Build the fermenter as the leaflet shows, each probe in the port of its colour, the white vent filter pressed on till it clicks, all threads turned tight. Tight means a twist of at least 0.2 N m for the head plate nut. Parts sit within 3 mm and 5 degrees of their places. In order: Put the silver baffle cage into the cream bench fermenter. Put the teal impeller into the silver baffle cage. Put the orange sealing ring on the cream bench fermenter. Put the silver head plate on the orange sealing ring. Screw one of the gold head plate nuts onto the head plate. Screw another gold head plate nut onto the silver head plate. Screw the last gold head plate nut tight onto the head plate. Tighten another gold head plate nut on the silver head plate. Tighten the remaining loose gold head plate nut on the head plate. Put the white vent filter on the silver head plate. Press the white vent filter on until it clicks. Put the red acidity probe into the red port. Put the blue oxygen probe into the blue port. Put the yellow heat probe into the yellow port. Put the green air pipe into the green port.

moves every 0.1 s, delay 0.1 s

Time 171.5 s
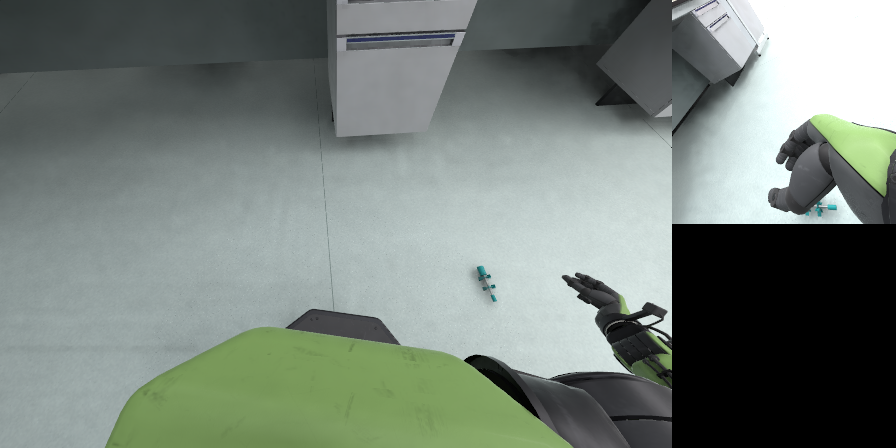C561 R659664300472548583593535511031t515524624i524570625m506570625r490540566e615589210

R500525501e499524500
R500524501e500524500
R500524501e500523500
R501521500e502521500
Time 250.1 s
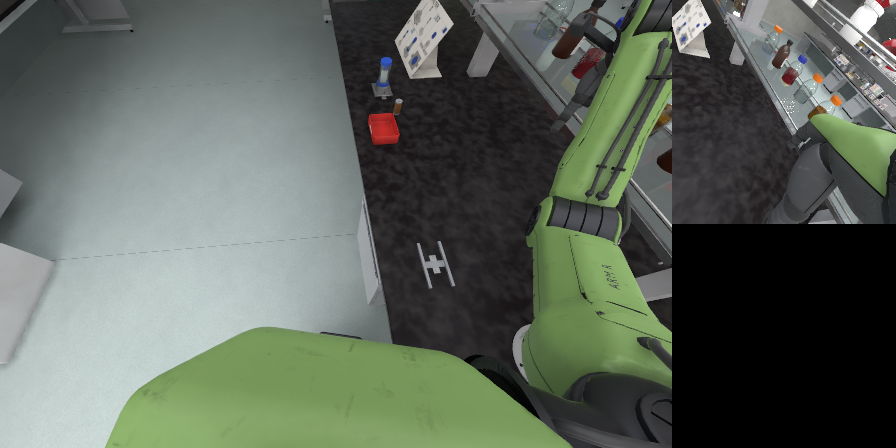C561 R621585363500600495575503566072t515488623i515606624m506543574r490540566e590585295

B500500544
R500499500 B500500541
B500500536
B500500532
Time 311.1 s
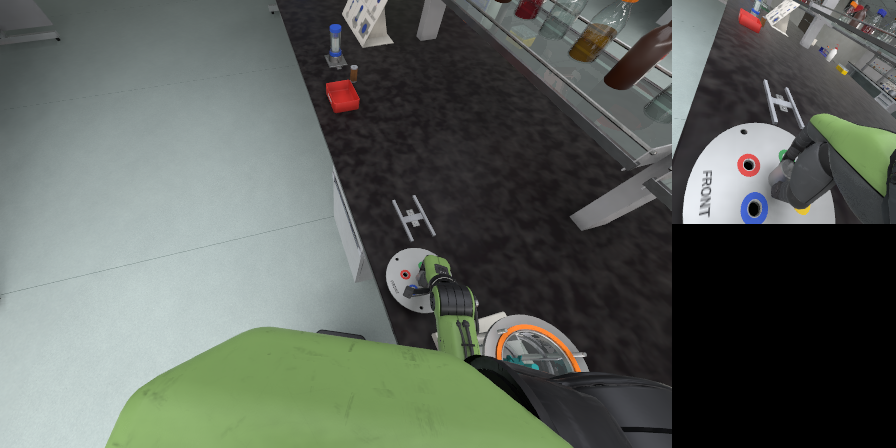C561 R563679306498600504530497595008t514530624i516562626m507545563r490543555e555629207

R498503499
R499501500
R499501499t507537482
R499501500
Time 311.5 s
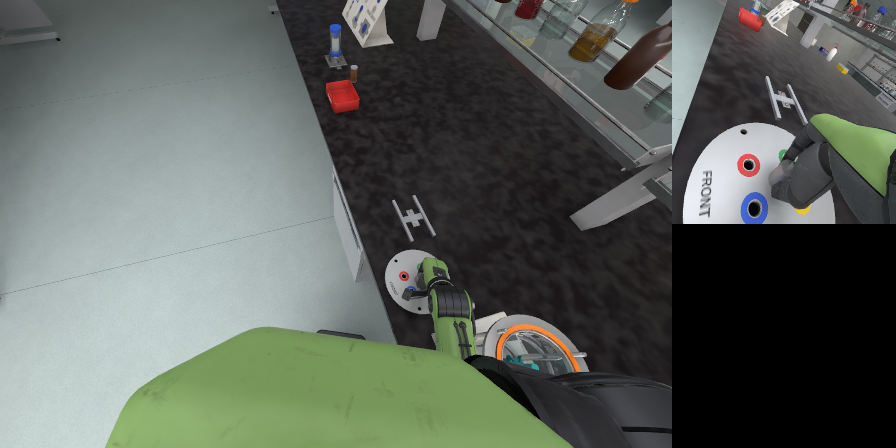C561 R563684306497600505531496595008t514530624i516562626m507545563r490543555e554629207

R499501499
hold
R499497499
hold
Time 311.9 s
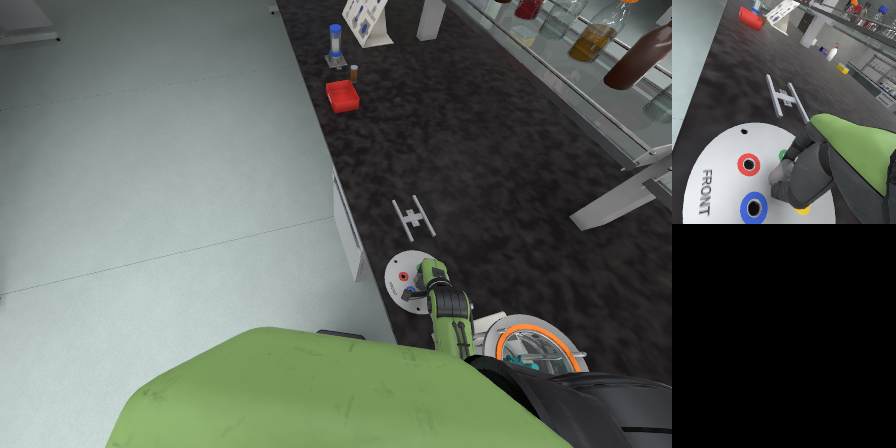C561 R563685306497600505531496595008t514530624i516562626m507545563r490543555e554630207

hold
R499501499t503520493i502480493
Rt500499500i500499500
R499501499500500500500t500499500i500502500
Rt501497500i501502500
Rt501497500i501503500
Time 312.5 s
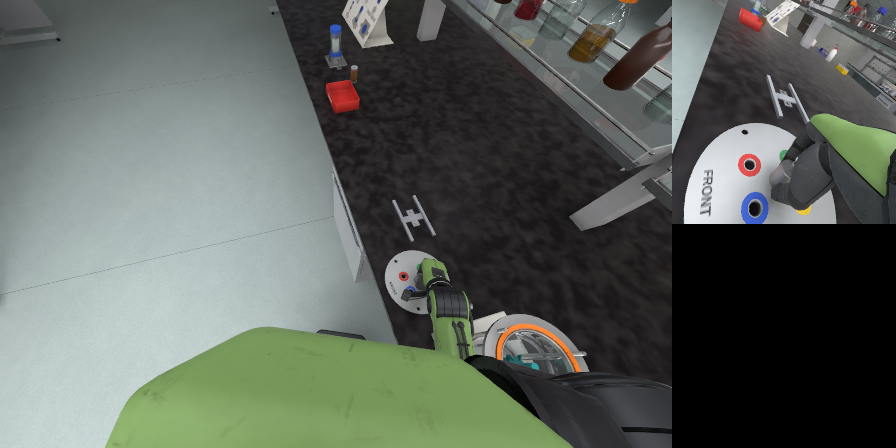C561 R564685307497600506530495595011t513528625i515564626m507545563r490543555e554630207

Rt501493500i500507500m500500502r500499503
Rt501491500i499508500m500499507r500498506
Rt501491500i499505499m500498507r500498507
Rt501493500m500499508r500498506
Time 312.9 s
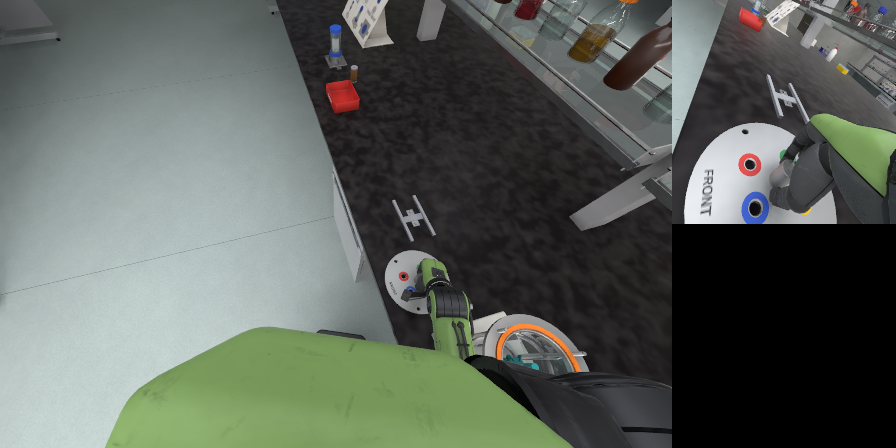C561 R563685306497600506530495595018t514524624i516570626m507545565r490542558e554630207

Rt501496500m499500506r500499505
R500496500m499500504
R500487500t501499500m499500503
R500475501500501500500t500502500m500500503
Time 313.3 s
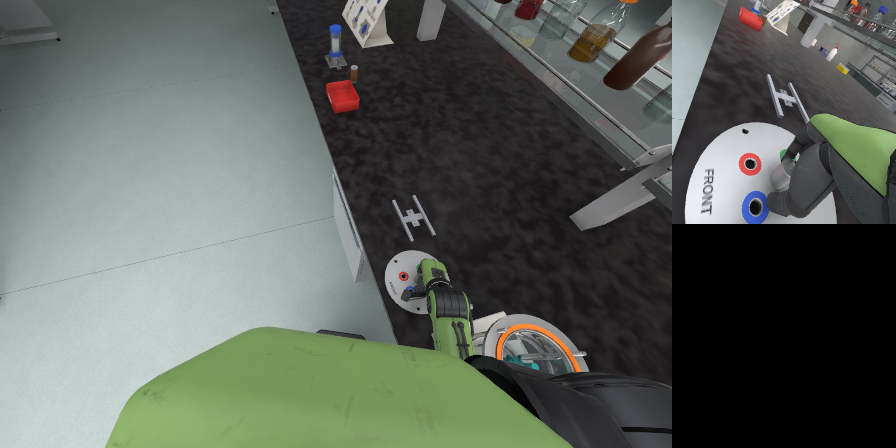C561 R563685306497600505531496595024t515518624i515572625m506543574r490540565e554630207

R501467500500502500500t500503500m500500501
R501466500
R500470500500501500500t500502500m500500499
R499479500500501500500
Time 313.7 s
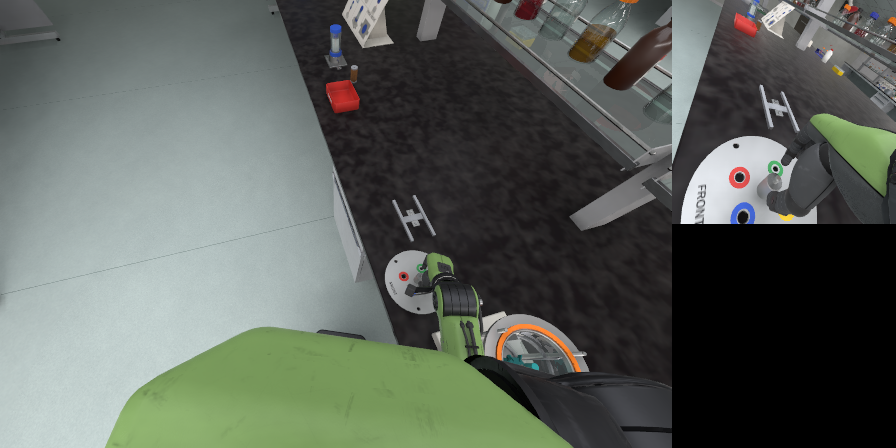C561 R564673306497600506532495595022t516520624i515572625m506543575r490540566e556629207

hold
hold
hold
hold
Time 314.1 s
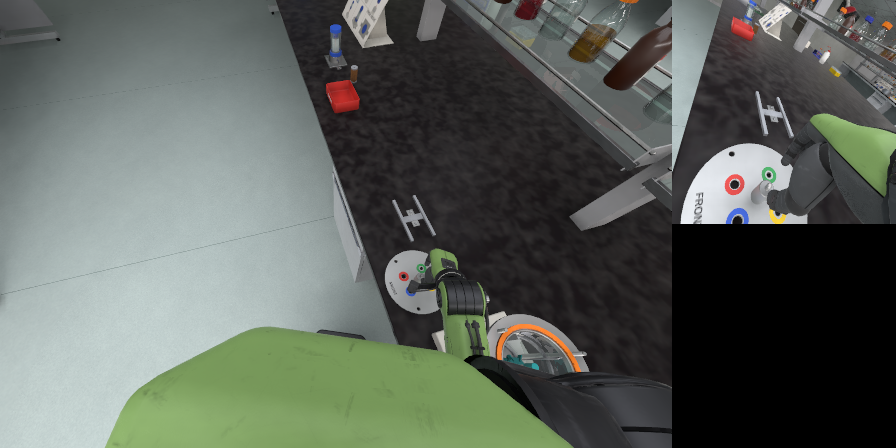C561 R563668306497600506533495594021t516521624i515572625m506543575r490540566e557629207

hold
R501501501
hold
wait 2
R498496493502500501500
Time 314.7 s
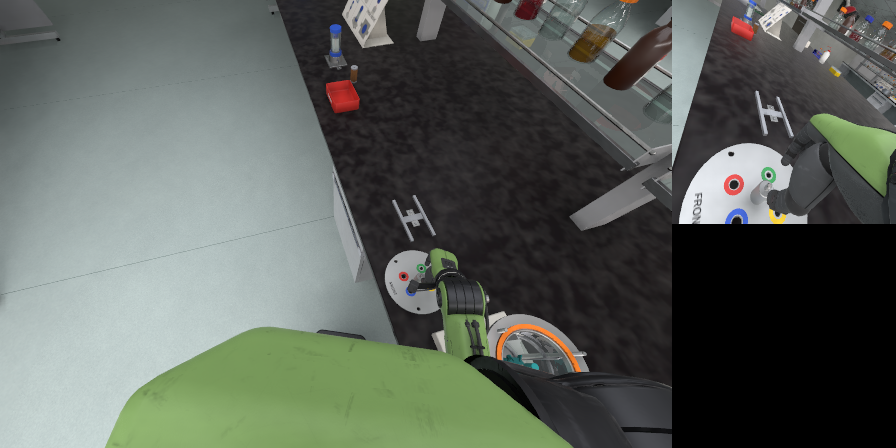C561 R564668307498600506533495594021t516521624i515572625m506543575r490540566e557629207

R495492486504501502500
R493487477507501503500
R492483471509501505500
R492478467511501507500
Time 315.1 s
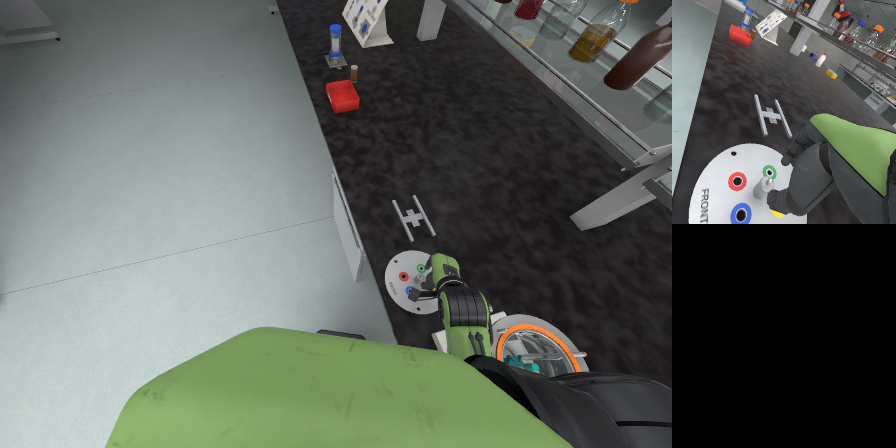C561 R562665302495599511534491594021t516521624i515572625m506543575r490540566e558626200

R492474468511499509500
R493473477510498509500
R495475488508497509500
R500479500505499507500
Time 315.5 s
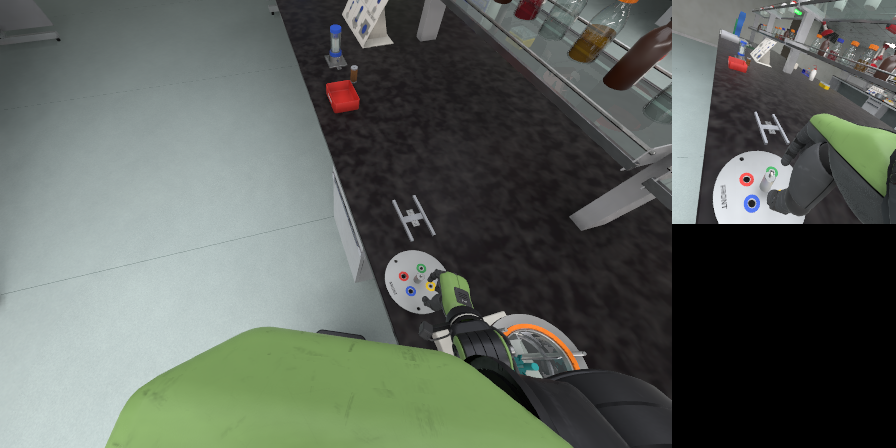C561 R559655291484595525535481592021t516521624i515572625m506543575r490540566e570612183

R504484507503500504500
R504491507
hold
hold
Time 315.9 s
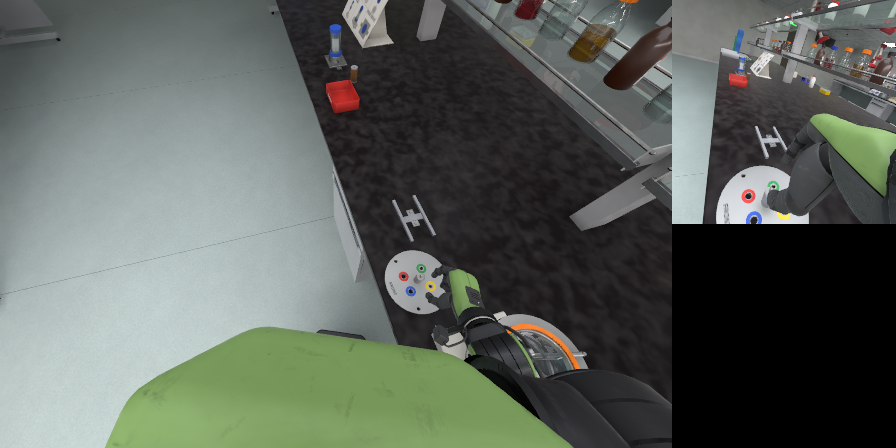C561 R559648291478593530535479591021t516521624i515572625m506543575r490540566e581606183

hold
B499500503
B496500511
B492500523
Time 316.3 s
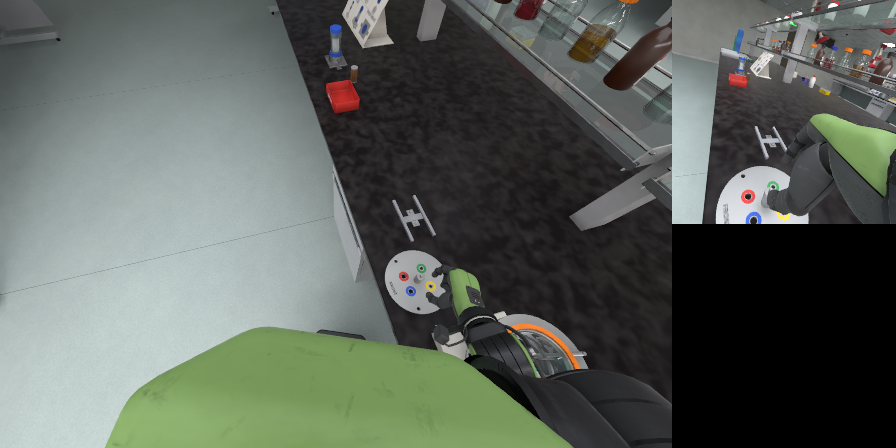C561 R559648292478593530536479591021t516521624i515572625m506543575r490540566e582606183

B488500536
R499499499 B485499547
B481499558
B478499566
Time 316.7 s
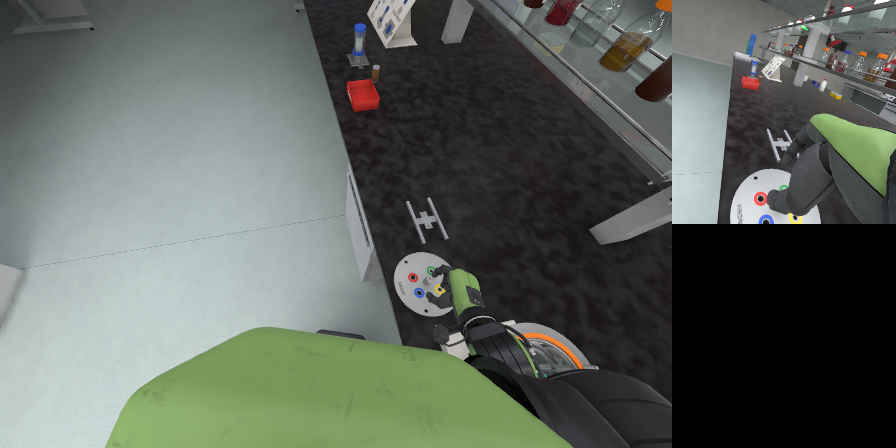C561 R559648292478593530536479591021t516521624i515572625m506543575r490540566e582606183

B476499571
B475498577
R499500500 B473498581
B473498581
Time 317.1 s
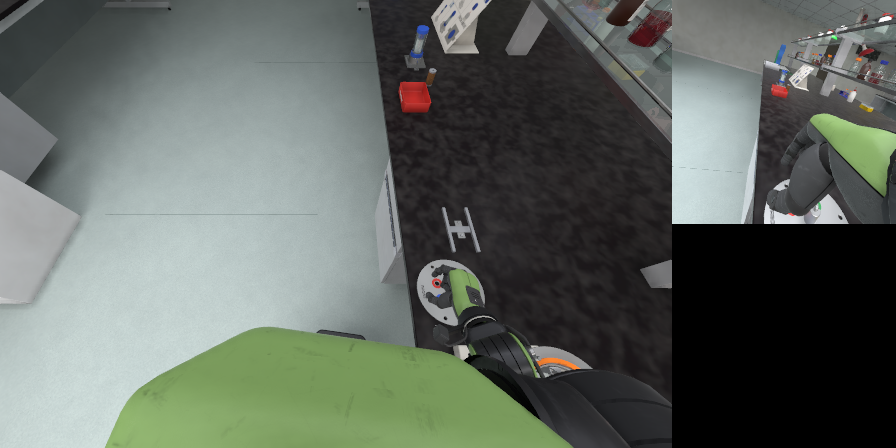C561 R559648292478593530536479591021t516521624i515572625m506543575r490540566e581606183

B474498578
B476498576
B477498571
B479499563
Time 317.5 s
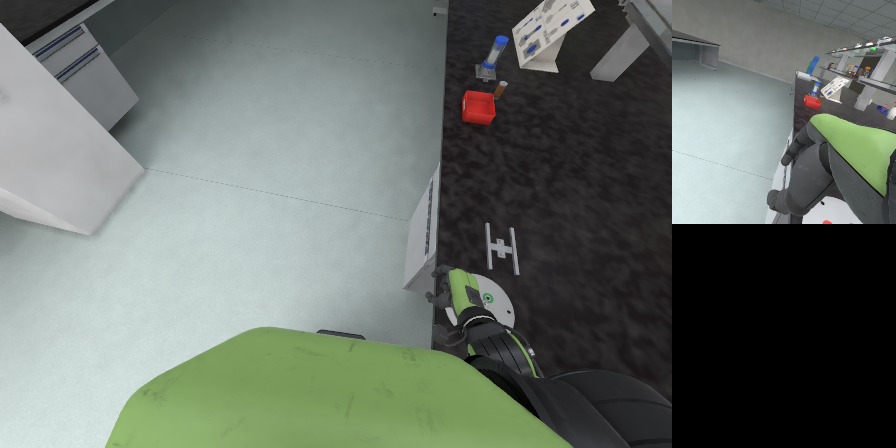C561 R559648292478593530536479591021t516521624i515572625m506543575r490540566e581607183

B482499554
B486499543
B490499533
R501500501 B495499519
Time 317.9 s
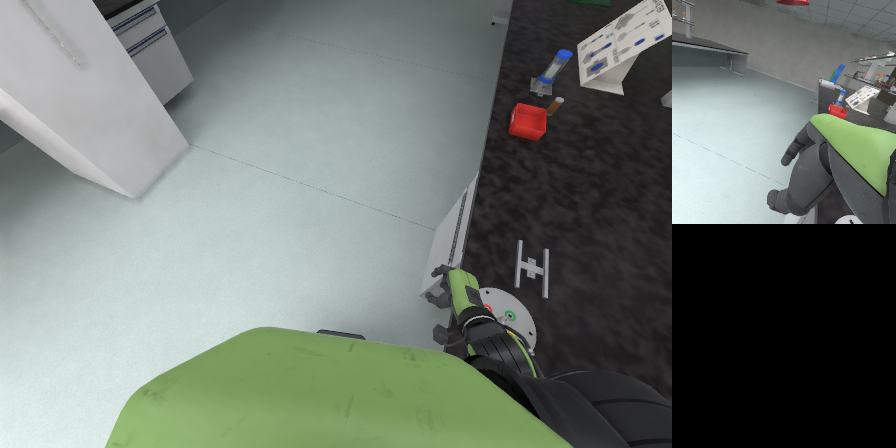C561 R559648292478593530536479591021t516521624i515572625m506543575r490540566e581607183

hold
B504500501
B510500499
B516500499
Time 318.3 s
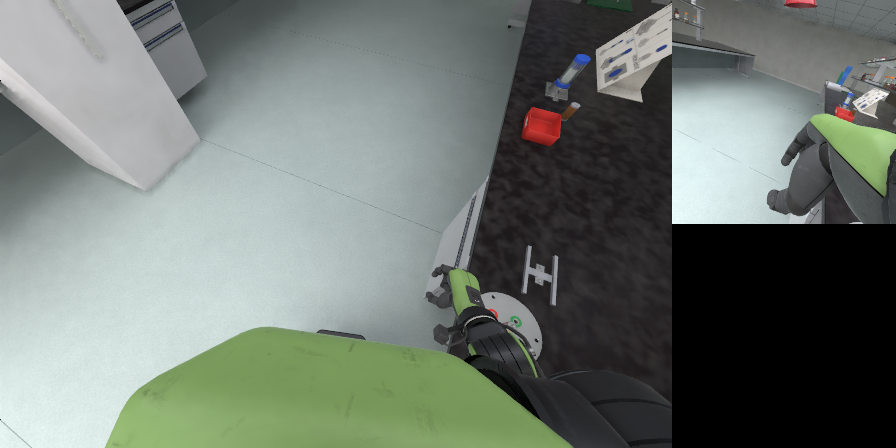C561 R559648292478593530536479591021t516521624i515572625m506543575r490540566e581607183

B522500499
B528500498
R500501501 B534500497
B539500496
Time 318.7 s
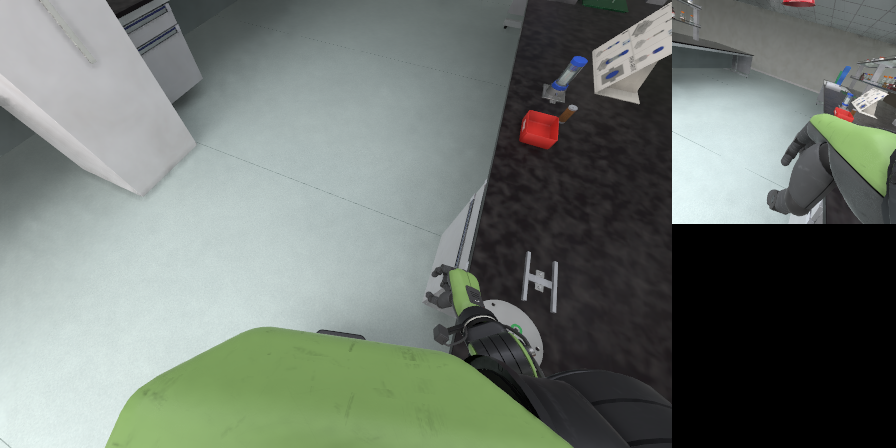C561 R559648292478593530536479591021t516521624i515572625m506543575r490540566e581607184

B544500495
B548500493
B553499491
B558499490
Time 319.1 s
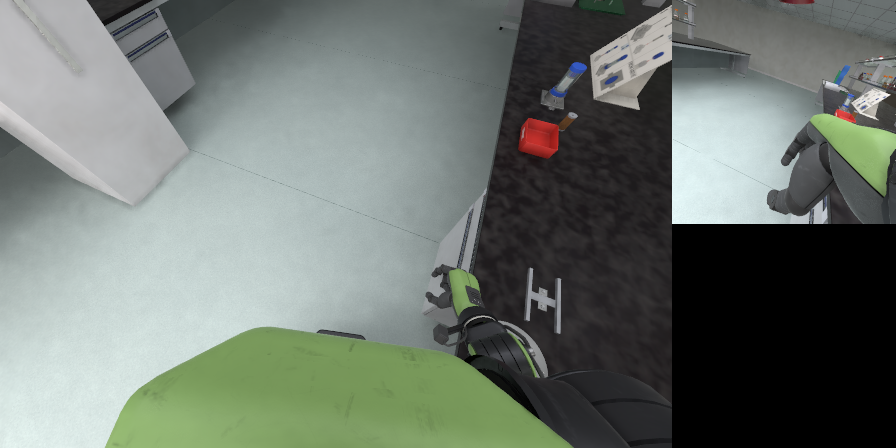C561 R559648292478593530536479591021t516521624i515572625m506543575r490540566e581607183

B562499490
B565499491
B568499489
B572499489
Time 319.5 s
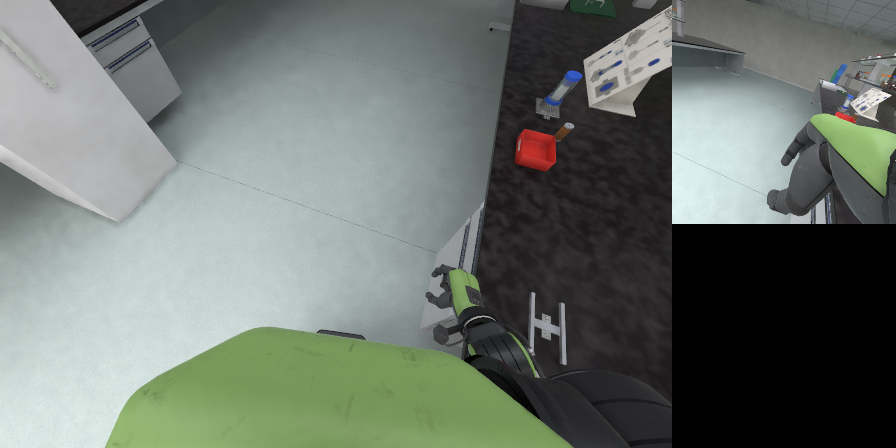C561 R559648292478593530536479591021t516521624i515572625m506543575r490540566e581607183

B574499488
B576499488
B577499488
B578499488
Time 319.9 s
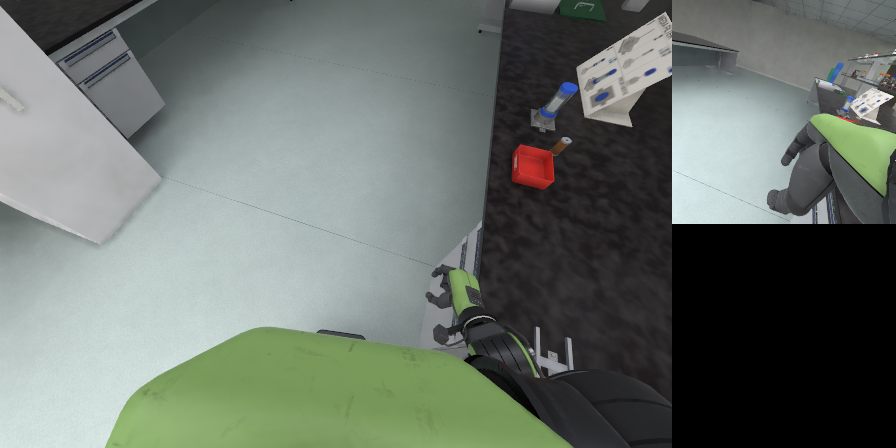C561 R559648292478593530536479591021t516521624i515572625m506543575r490540566e581607183

B579499487
B579499487
B579499487
B578499487
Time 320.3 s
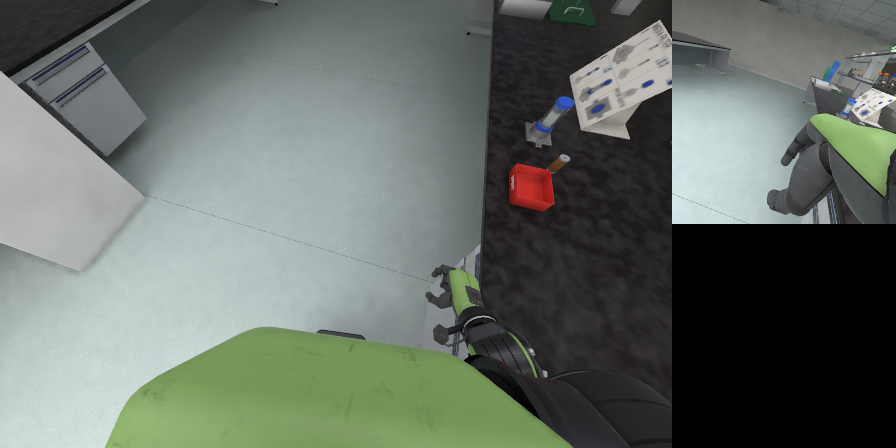C561 R559648292478593530536479591021t516521624i515572625m506543575r490540566e581607183

B577500487
B575500488
B573500487
B570499486
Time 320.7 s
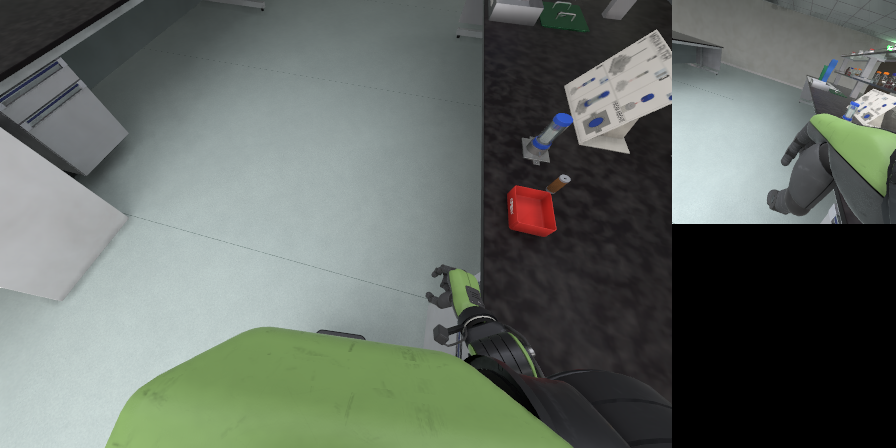C561 R559648292478593530536479591021t516521624i515572625m506543575r490540566e581607183

B567499487
B564499489
B560500491
B556500490
